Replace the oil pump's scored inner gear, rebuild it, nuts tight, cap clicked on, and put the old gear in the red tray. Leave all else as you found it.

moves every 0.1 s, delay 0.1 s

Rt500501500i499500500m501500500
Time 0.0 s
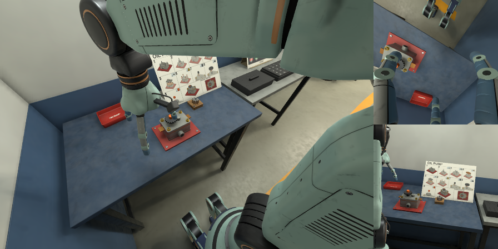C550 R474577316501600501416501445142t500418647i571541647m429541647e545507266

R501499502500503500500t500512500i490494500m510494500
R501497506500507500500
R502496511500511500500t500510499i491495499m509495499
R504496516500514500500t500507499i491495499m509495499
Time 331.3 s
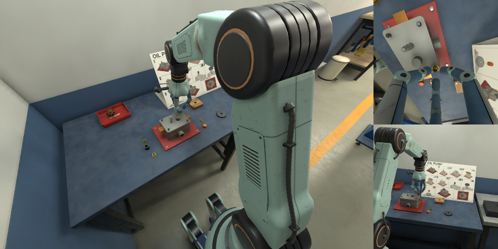C550 R493609373500600500514500599021t500481647i516509646m484510646e526519298

R500500500501441500500
R500501500501441500500
R500500500500441500500
R500500500500440500500
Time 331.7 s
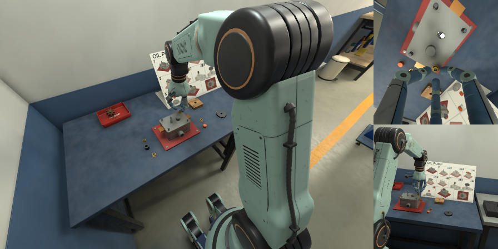C550 R493609373500600500439500580021t500481647i516509646m484510646e526519298

R500500500500441500500
R500500500501441500500
R500500500501441500500
R500501500501441500500
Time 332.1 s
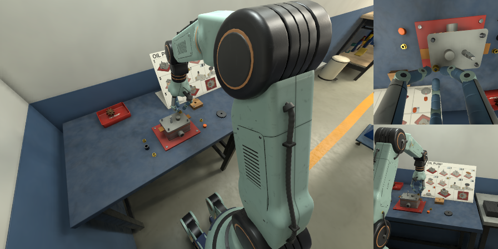C550 R493609373500600500400500491021t500481647i516509646m484510646e526519298

R500505500500440500500
R500510500500441500500
R500512500501440500500
R500510500501444500500
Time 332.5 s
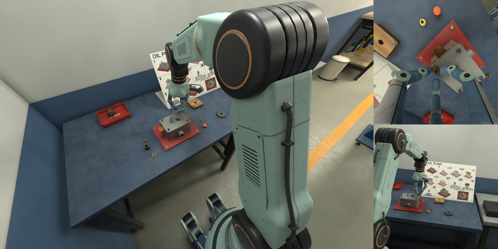C550 R493611373500600500444499417021t500481647i516509646m484510646e526519299

R500506499501465500500
hold
hold
R500499500500500500500
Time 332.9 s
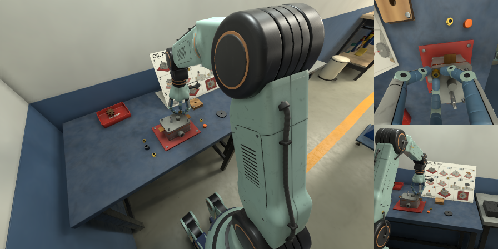C550 R493614373500600500495500400021t500481647i516509646m484510646e525520299

hold
hold
R500500500500502500500t500505500i497498500m503497500
R500500500500508500500
R500500500500528500500t500505500i496498500m504498500
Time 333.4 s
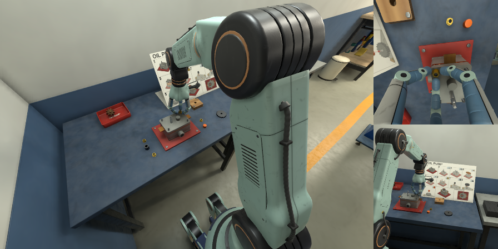C550 R493614373500600500494500400020t500483647i515509646m485509646e525520299

R500500500499548500500t500503500i496498500m504498500
R500500500499557500500t500503499i497499499m503499499
R500500500499558500500t500512494i487493492m513492492
R500500500500559500500t500519488i478487484m522487484
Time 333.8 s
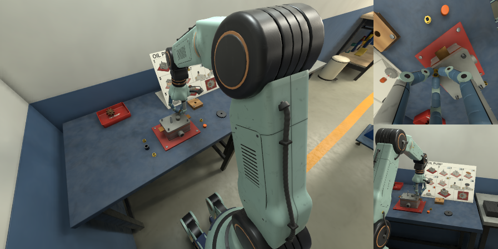C550 R493614373500600500438500422012t500486647i512507647m488507647e525520299

R500500500500559500500t500519488i478487484
R500499500499558500500t500518489i479488485
R500499500499559500500t500520488i477486483m523487483
R500499500499560500500t500521487i476486482m524486481
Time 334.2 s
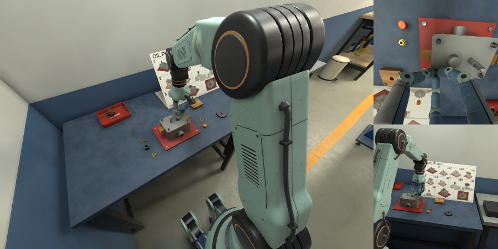C550 R493614373500600500400500498007t500489646i510506645m490506645e525520299

R499499500500559500500
R499500500500559500500
R500502500499559500500t500517489i480488484m520488484
R500503500499559500500t500515490i480488484m521488484
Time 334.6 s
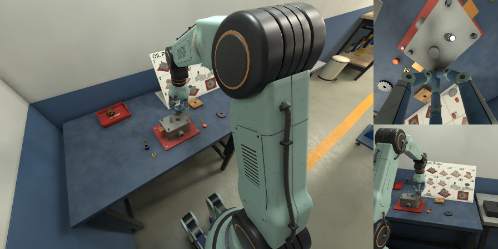C549 R493613373500600501436499577000t500494643i507504643m493504643e525520299

R500503499499559500500
R500503499499559500500
R500503500499559500500
R499503500500558500500
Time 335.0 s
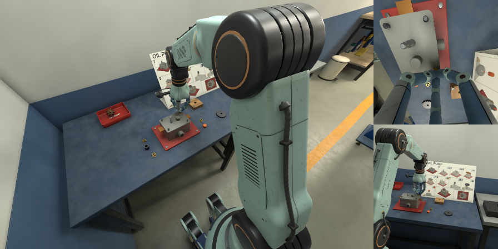C550 R493613373500600500520500598000t500493643i507504643m493504643e525520299

R499503500500559500500
R499503500499560500500
R499503500499559500500
R499503500500559500500
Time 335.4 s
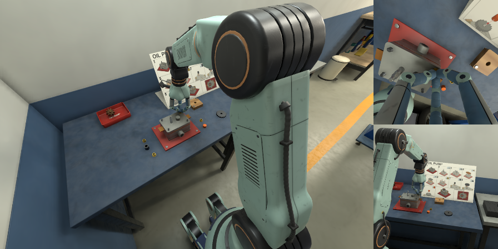C549 R493613373500600500589500546000t500493643i507504643m493504643e525520299

R499503500500559500500
R499503500499559500500
R499503501499555500500
R499503501500535500500
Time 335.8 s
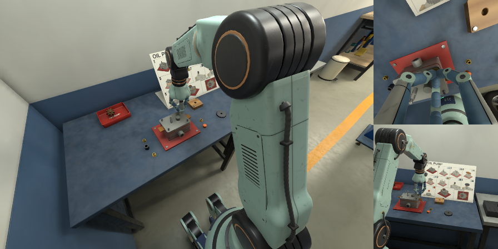C549 R493613373500600500592500460000t500493643i507504643m493504643e525520299

hold
hold
hold
R499501501t500513492i482489486m518489486
R499498501500496500500t500503497i492495494m508495494
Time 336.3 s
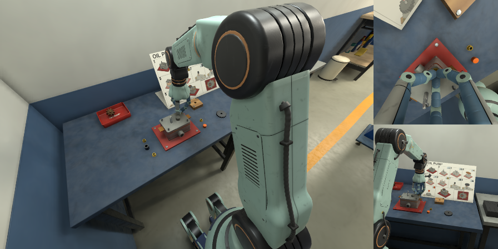C549 R493613373500600500575500434000t500493643i508505644m493505643e525520299

R499496501500475500500t500492502i504502501m496502501
R499493501500452501500t500488503i508505503m491505503
R500491500500442501500i510505504m490505504
R501491500501440500500i506503503m494503503
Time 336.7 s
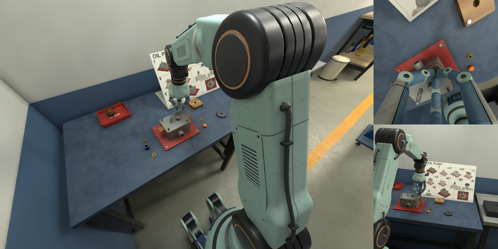C550 R493612373500600500594500465009t500487645i510506644m490506644e526519299

R500494500501441500500i502501501m498501501
R500499500500441500500
R500505500500442500500
R500510500501441500500
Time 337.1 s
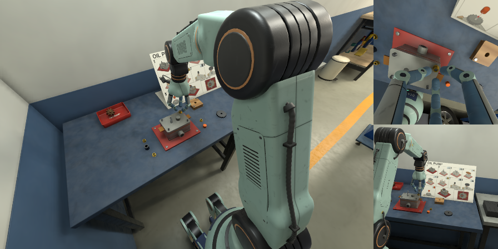C550 R493609373500600500586500552021t500481646i516509647m484509647e526519298

R500512500501441500500
R500510500500445500500
R500506500500466500500
R500502500500488500500
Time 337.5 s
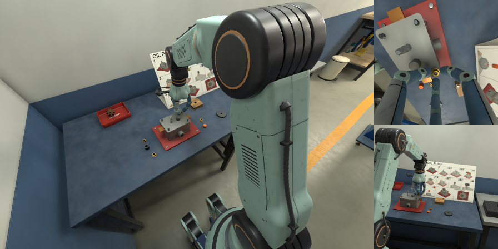C550 R493613373500600500516500599021t500481646i516509647m484509647e525520299

hold
hold
R500500500500502500500t500504500i495497499m505497499
R500500500500505500500
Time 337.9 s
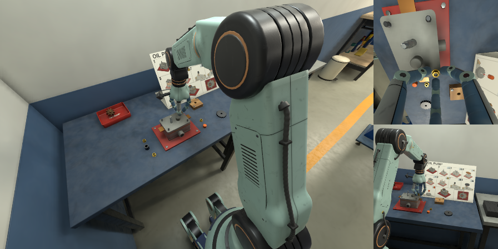C550 R493614373500600500505500600021t500481646i516509647m484509647e525520299

R500500500500513500500t500505500i495497500m505497500
R500500500500522500500i499499500m501499500
R500500500500536500500t500505498i493496496m508496496
R500500500500548500500t500512493i483491489m517490489
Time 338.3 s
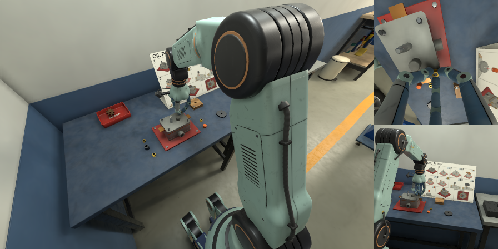C550 R493614373500600500524500597012t500486647i512506647m488507647e525520299

R500500500499553500500t500518488i476488482m523485482
R500500500499555500500
R499502499499555500500t500512493i480489485m520488484
R499502499500555500500i479488485m521488484
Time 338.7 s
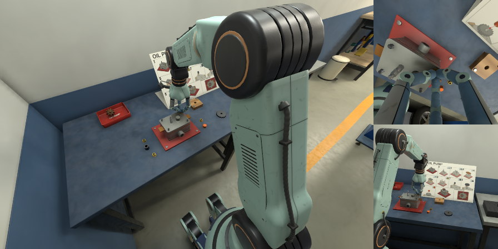C550 R493613373500600500585500553000t500493642i507504644m492504644e525520299

R499502500500554500500t500513492i478488483m522487483
R499502500500555500500t500514491i477488482m522487482
R499503500499555500500t500515490i475488480m523485480
R499503500499551500500
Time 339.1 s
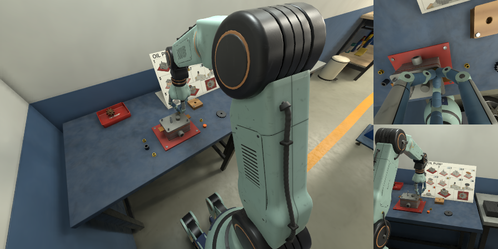C549 R493613373500600501596500474002t500492643i510502644m494507644e525520299

R499503501499532500500t500516489i472489478m523481478
R499503501500511500500
R499503501500502500500
hold
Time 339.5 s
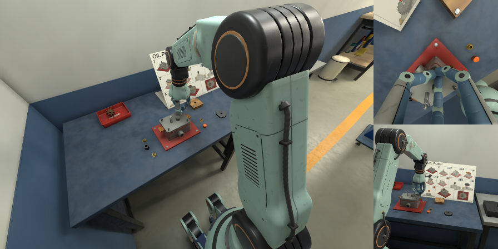C549 R493613373500600500573500431003t500493642i510500644m496510644e525520299

R499502501i473489479m522480479
R499500501t500510494i480493486m515484486
R499498501500496500500t500498501i495501497m501493497
R499495501501479500500t500490504i506507502m490499502
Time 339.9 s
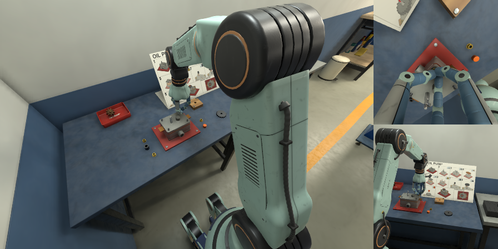C550 R493613373500600500573500431003t500493642i510500644m496510644e525520299

R499494501501461500500t500489504i507508503m489502503
R500495500500453500500m489503503
R500497500500452500500m495501501
R500500500500452500500
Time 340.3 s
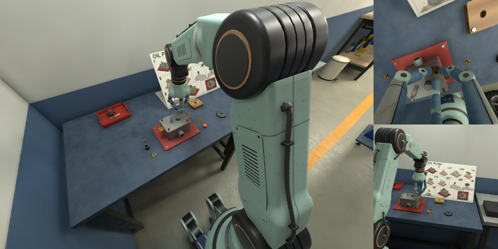C550 R493611373500600500598500481020t500482646i516508646m484509647e526519298

R500504500500452500500i500501500
R500507500500452501500
R500509500500455501500
R500506500500472500500
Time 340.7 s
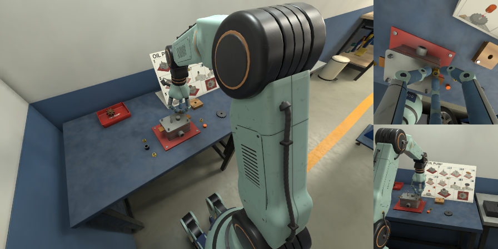C550 R493613373500600500586500551021t500482647i516509647m484509646e525520299

R500502500
hold
hold
hold
R500500500500520500500t500505500i496498500m504498500
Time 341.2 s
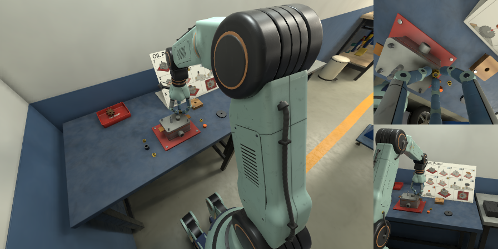C550 R493614373500600500577500564021t500482647i516509647m484509646e525520299

R500500500500539500500
R500500500500538500500t500505500i496497500m504498500
R500500500500529500500t500501500i499499500m501500500
R500500500500530500500t500507497i491495496m509495496
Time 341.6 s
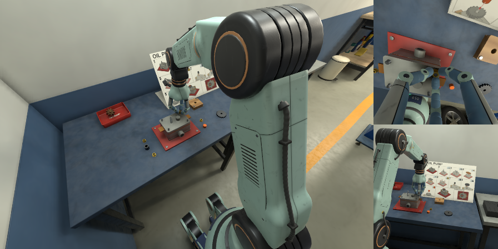C550 R493614373500600500596500527013t500486647i512507647m487507647e525520299

R500500500500535500500t500514492i482490488m518490488
R500499500500539500500t500520488i476486482m524486482
R500499500500537500500t500518489i477489483m521485484
R500501500499522500500i478493486m517483486
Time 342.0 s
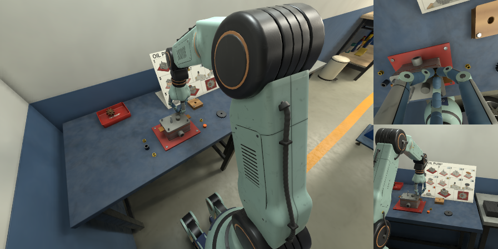C550 R493614373500600501597500476005t500490645i510502644m493508644e525520299

R500502500499508500500t500513492i477492485m519484485
Rt500514492i476492484m519484484
Rt500515491i475492483m520483483
Rt500514491i476490483m520484483
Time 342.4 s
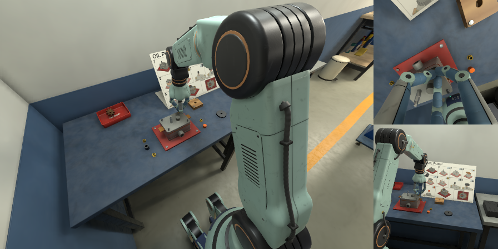C550 R493613373499600500590501457003t500493643i511500644m494509644e525520299

Rt500509495i482494489m514488489
Rt500497500i496501497m501495497
Rt500489503i505507502m492501502
Rt500488504i507508503m490502503
Rt500488504i507509503m489502503
Rt500495502i503506502
R500497500t500499500i500502500m498500500
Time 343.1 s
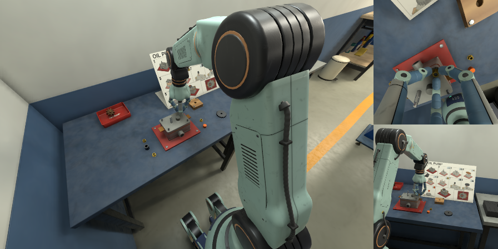C550 R493614373500600500590500457017t500483646i515506646m487509646e525520299

R500495500t500501500m501500500
R500491500
R500488500t500501500
R500488500
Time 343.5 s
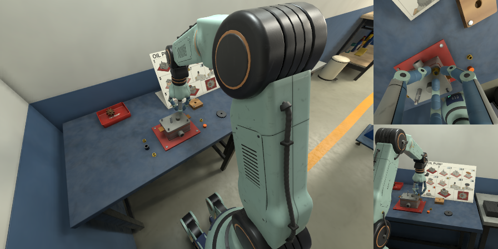C550 R493612373500600500590500457023t500481647i516509647m483510647e526519299

R500490500
R500494500
hold
hold
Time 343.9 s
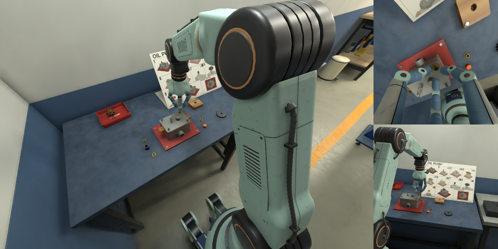C550 R493607373500600500590500457022t500481647i516509647m484510647e526519297

R500500500
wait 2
R497495496500487500500
R494489491501473500500
R491485484501463500500
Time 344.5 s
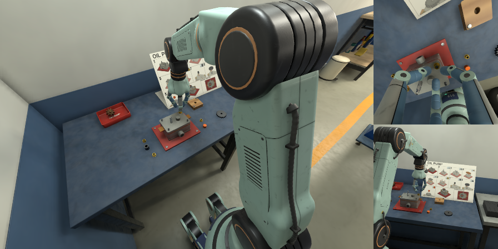C550 R492606371500600500595500470022t500481647i516509647m484510647e526518297

R487483477500458500500
R481485469500457500500
R477491463500457500500
R475498459500456500500
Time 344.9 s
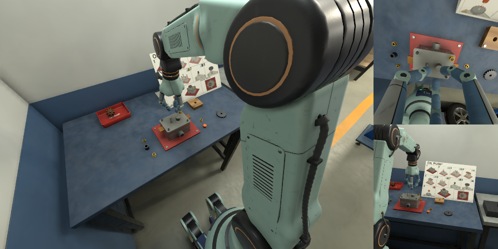C550 R486600360500600501595500531022t500481647i516509647m484510647e527515289

R476504459500456500500
R477511461499457500500
R478518463499457500500
R480526466499457500500
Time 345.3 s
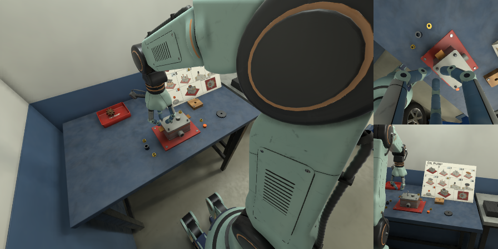C550 R475603343500600501555499583022t500481647i516509647m484510647e529512282

R482532469500456501500
R484536473500456501500
R487537477499457500500
R490531482499457500500
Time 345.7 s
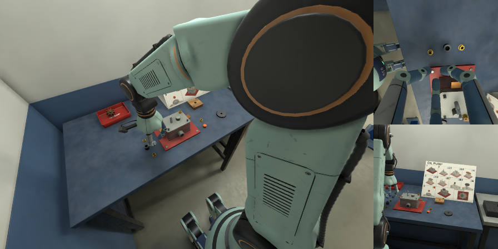C550 R468617330500600501492499600022t500481647i516509647m484510647e526512281

R493523488500458501500
R496514492500466501500
R497509495500476501500
R499505498500487500500
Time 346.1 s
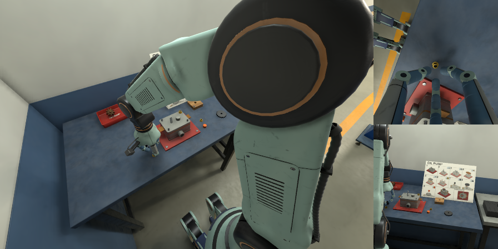C550 R465625325500600500444500583022t500481647i516509647m484510647e522514283

R500501500500496500500
hold
hold
hold
R501503500
